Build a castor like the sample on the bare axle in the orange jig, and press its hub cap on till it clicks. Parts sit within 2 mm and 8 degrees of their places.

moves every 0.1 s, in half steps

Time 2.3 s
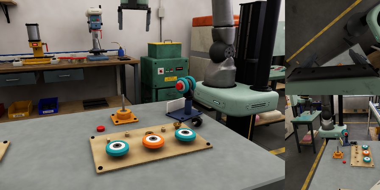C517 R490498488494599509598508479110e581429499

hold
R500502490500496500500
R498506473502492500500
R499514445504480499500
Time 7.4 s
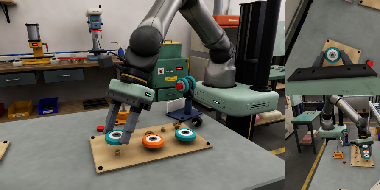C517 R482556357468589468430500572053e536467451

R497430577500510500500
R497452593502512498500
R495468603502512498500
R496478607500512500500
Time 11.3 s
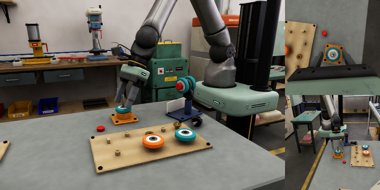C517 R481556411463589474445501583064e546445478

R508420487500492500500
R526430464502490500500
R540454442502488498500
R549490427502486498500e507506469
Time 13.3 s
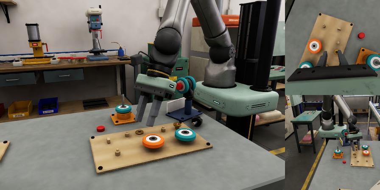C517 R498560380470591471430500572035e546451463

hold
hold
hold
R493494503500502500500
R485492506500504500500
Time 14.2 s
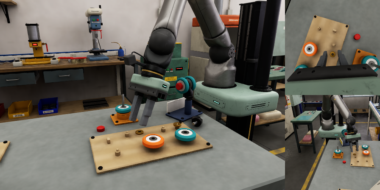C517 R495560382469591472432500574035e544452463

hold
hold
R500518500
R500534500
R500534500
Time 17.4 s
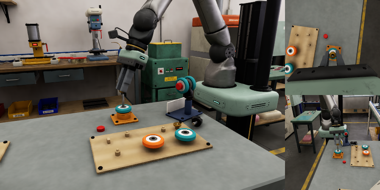C517 R481545411465591477446500584021e550441483

R498508498
R498510500
R500512500
R502520498
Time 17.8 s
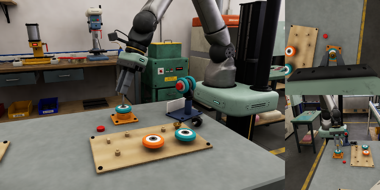C517 R480547411465591477446500584021e549442482

R500528498
R500538500
R500542502
R500534500
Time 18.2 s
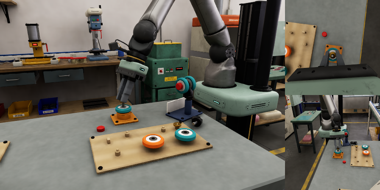C517 R480555411465591477446500584021e546445479

R500522500
R500510500
hold
hold
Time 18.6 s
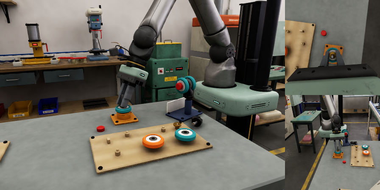C517 R480558411465591477446500584021e545446477

hold
R500500500500500500511
hold
hold
hold
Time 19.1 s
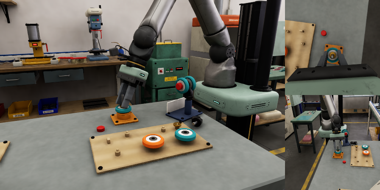C517 R480558411465591477446500584032e545446477

R500490500500502500500
R500472500500504500500
R508444499500520500500
R521414497502546500500
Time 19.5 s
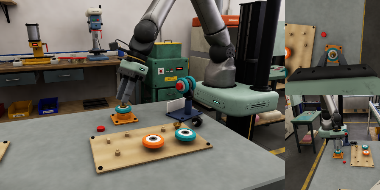C517 R481552411463591480452500588032e549443478

R540408492502562500500
R557424487502570498500
R569446485502574498504
R580466483502574498500
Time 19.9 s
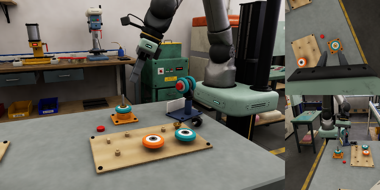C517 R493535408459591501501499600036e562438473

R584484485504572499500
R585500486504574499500
R585510486502574498500
R585518486500574498500
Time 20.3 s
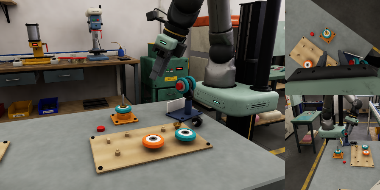C517 R514534404469591526560498580036e567442462

R585526488501572496500
R585536490503572496500
R584548494500572498500
R583560500500572498500
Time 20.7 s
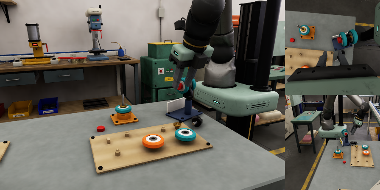C517 R530541402486592537590497543036e567445455

R571572510501570496500
R551584521499564496500
R528576525498546498500
R511552522500522500500
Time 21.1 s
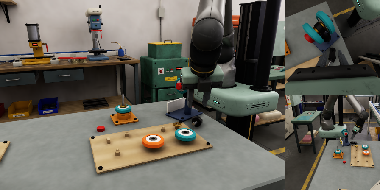C517 R542558405505592539600495498036e565449450

R500528514500508500500
hold
hold
hold
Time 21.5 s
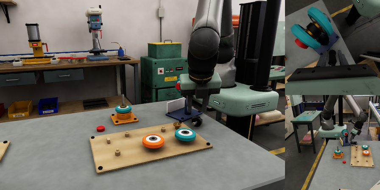C517 R542561407507592539600495495036e564450449

R500500500
R500510500498500498500
R500526498499500496500
R501534496
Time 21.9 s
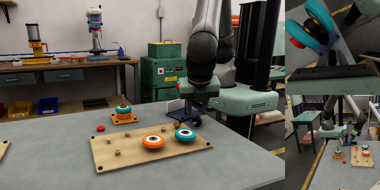C517 R542566407508592539600493495036e563452447

R501528496
R500518500
hold
hold
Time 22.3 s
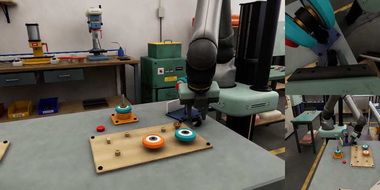C517 R542568407508592538600493495036e562453446

R500500500500500500481
hold
hold
hold
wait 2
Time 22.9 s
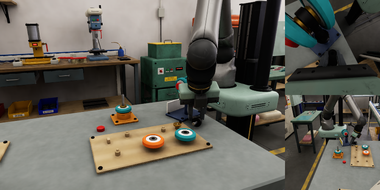C517 R542568407508592538600493495027e562453446

R503484494500498500500
R503464484500490500500
R491436466504468501500
R473418453508446503500
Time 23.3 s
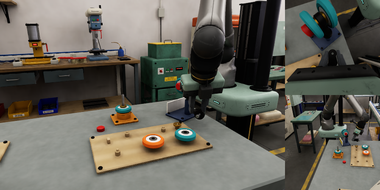C517 R540558401501591541599493512027e564452447

R445424465507434505500
R419438487505428507500
R404454504505428507500
R403468512505428509500
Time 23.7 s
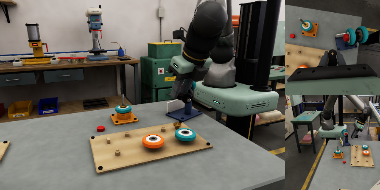C517 R523545399475589538579496561027e565449450

R402480518504426511500
R401484524502426511500
R398488528501426508500
R396494529499428508500
